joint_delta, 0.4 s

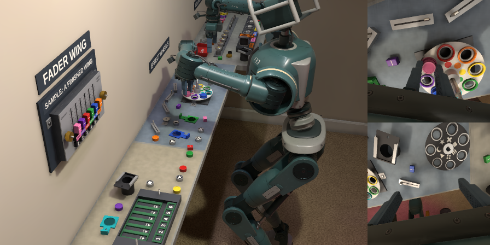R joints 122 73 -100 114 -73 105 -136, 369 -337 1018, 0 0 -100, -2 -100 0, 110. L joints 105 4 -103 86 -74 80 -132, 425 -57 908, -1 -1 -100, -51 -86 1, 24. Torso joints 313. Base. Camera 6 1742 1885, 20 -83 -53, -97 -23 0

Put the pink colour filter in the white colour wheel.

R499499500498500500499500 L486507498499499490492491 B500500500
